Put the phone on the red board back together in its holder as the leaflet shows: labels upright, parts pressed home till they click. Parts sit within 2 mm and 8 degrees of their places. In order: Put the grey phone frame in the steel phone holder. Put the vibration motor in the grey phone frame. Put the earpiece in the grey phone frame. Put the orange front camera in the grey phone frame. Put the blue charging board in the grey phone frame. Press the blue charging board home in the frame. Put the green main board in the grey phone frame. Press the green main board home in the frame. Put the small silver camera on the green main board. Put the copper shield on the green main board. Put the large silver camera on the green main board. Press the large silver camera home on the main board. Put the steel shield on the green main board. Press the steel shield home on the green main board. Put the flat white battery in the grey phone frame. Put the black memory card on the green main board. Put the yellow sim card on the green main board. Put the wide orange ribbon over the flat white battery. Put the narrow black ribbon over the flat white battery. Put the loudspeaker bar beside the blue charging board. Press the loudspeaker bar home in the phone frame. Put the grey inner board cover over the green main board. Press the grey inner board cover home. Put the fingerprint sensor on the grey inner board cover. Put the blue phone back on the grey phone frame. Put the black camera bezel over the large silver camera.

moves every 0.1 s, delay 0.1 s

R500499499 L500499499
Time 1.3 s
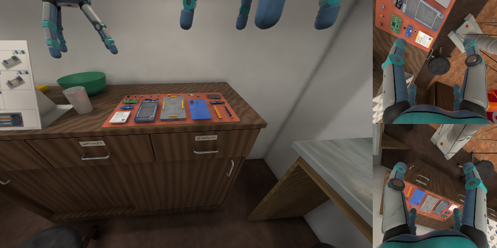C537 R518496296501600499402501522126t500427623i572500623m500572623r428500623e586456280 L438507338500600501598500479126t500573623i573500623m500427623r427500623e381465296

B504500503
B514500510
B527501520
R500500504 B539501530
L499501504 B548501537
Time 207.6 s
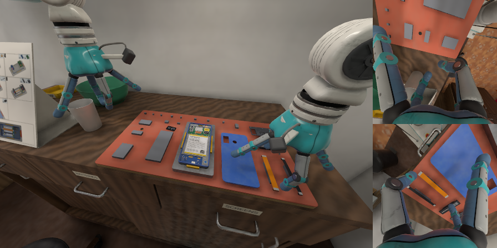C537 R549559292500600500519500598091t500448624i590500614m500552624r405500609e611503257 L446537323500600500575500434022t500517623i596500609m500482623r408500612e379477296

hold
Ri503500497
Ri503500497
Ri503500497
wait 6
R500507499
R500514499
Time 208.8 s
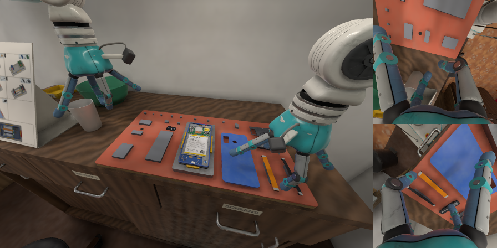C537 R549560292500600500519500598091t500448624i593500611m500552624r404500609e611503257 L446537323500600500575500434022t500517623i596500609m500482623r408500612e379477296

R500514499499501500500
R500509499
R500505499500500500500
hold
hold
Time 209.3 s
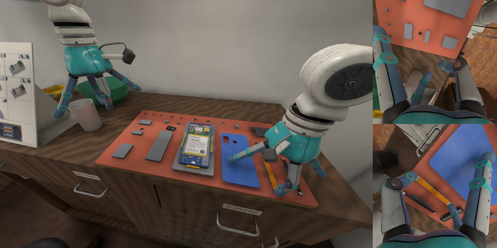C537 R549566292500600499520501598091t500447624i593500611m500552623r404500609e610506256 L446537323500600500575500434022t500517623i596500609m500482623r408500612e379477296

hold
Rm500492500
Rt500502500m500498500
Rt500506500i501500499m500493500r501500501
Rt500508500i499500501m500493500r503500503
Ri498500502m500492500r505500504
Rt500507500i498500502m500491500r505500504
hold
Ri498500501r504500503
Rt500507499r504500503
Rt500508499i498500501m500490499
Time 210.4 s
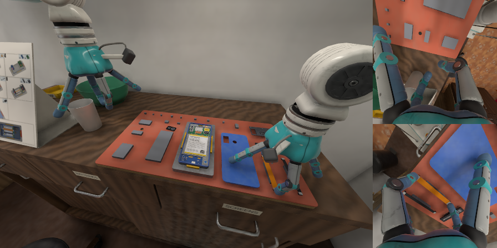C537 R549565292500600499520501598085t500450624i590500614m500549623r410500613e610506256 L446537323500600500575500434022t500517623i596500609m500482623r408500612e379477296

Rt500509499i494500504m500489499r503500502
Rt500510499m500486498r504500502
Ri494500504r504500503
Ri494500503r505500503
Ri495500503
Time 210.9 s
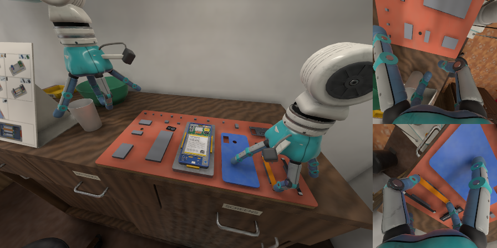C537 R549565292500600500520500598076t500455623i584500618m500545623r416500618e610506256 L446537323500600500575500434022t500517623i596500609m500482623r408500612e379477296

Ri496500502r501500501
Ri496500502r501500501
hold
Ri497500501r498500499
hold
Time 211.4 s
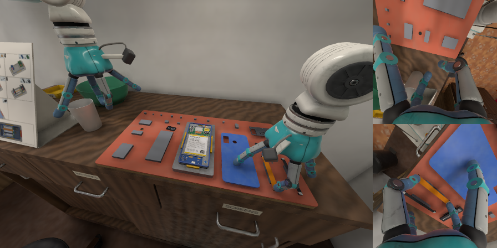C537 R549565292500600500520500598076t500455623i577500621m500545623r419500620e610506256 L446537323500600500575500434022t500517623i596500609m500482623r408500612e379477296

R500500499
R500497499
R499494499
R497490500e499493505
R492488503
R484486506
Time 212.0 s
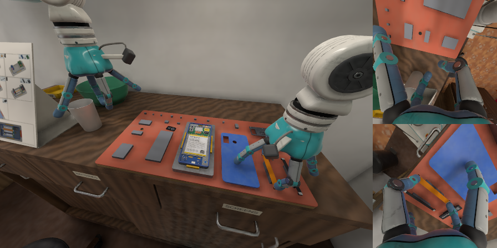C537 R548563293500600499520501598076t500455623i575500622m500545623r416500618e610505257 L446537323500600500575500434022t500517623i596500609m500482623r408500612e379477296

R474487511
R463488516
R456491519
R453493520
R452495520
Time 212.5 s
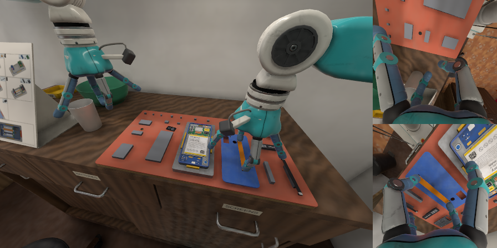C537 R530557301501600499520501598076t500455623i575500622m500545623r416500618e596504267 L446537323500600500575500434022t500517623i596500609m500482623r408500612e379477296

R452497520
R456500518
R462502515501501500500
R472505511
R483507507
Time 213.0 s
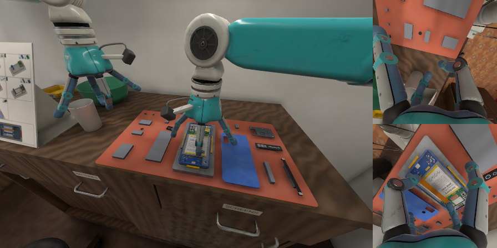C537 R507558311501600499521501598076t500455623i575500622m500545623r416500618e571502275 L446537323500600500575500434022t500517623i596500609m500482623r408500612e380477296

R492506503
hold
R500500499
hold
hold
hold
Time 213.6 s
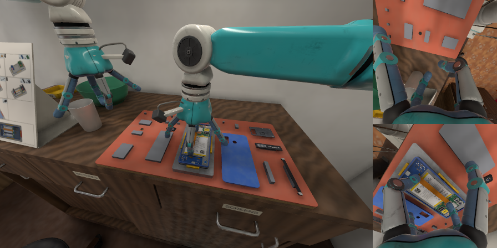C537 R504560313501600500521500598076t500455623i575500622m500545623r416500618e565502275 L446537323500600500575500434022t500517623i596500609m500482623r408500612e379477296

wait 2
R500499499499500500500
R500501500
R500503500
R500504499
R500504499
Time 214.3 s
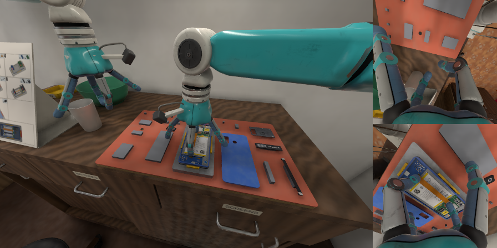C537 R504562313501600499521501598076t500456623i575500622m500545623r416500618e565503275 L446537323500600500575500434022t500517623i596500609m500482623r408500612e379477296

R500505499
R501508500t500506499m500496500
R501510500t500504500i501500500m500501501r498500499
R501510500t500502500i504500498m500503502r497500498
Ri507500497m500506503r496500497
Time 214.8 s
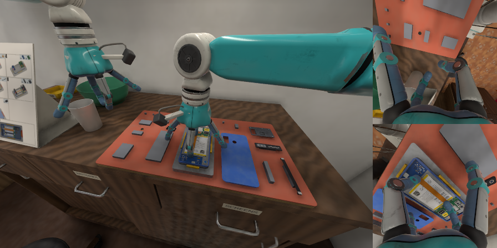C537 R504563313500600500521500598065t500456623i576500622m500535620r415500618e565504275 L446537323500600500575500434022t500517623i596500609m500482623r408500612e379478296

Rt500501500i508500496m500507503r495500496
Ri508500495r495500496
Ri507500495m500508503r494500496
Rt500500501i506500496r494500495
Ri505500496r495500496
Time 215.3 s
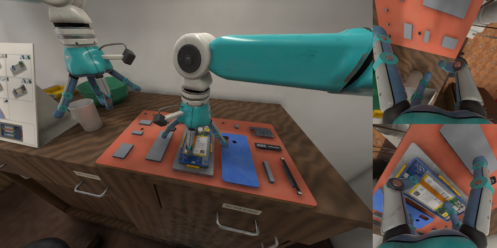C537 R504563313500600500521500598066t500456622i587500616m500535620r411500615e564504275 L446537323500600500575500434022t500517623i596500609m500482623r408500612e379478296

Ri504500497m500509503
Ri503500498r499500499
Ri503500498
Rr499500499
Ri501500499
R501505500t500499500i501500499m500510503
R501501500t500496500i502500498m500513503r498500498
R501499501t500494501i503500497m500515503r497500498
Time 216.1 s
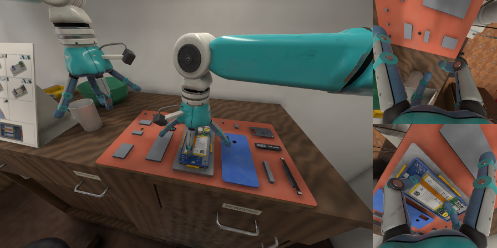C537 R504563313500600500521500598066t500456623i593500611m500535620r407500611e565504275 L446537324500600500575500434022t500517623i596500609m500482623r408500612e379478296

Rt500493500m500515502
R501499500t500496500m500515501
R501498500i501500500m500514501
R501494500m500512500
R500489500m500502500e502492504
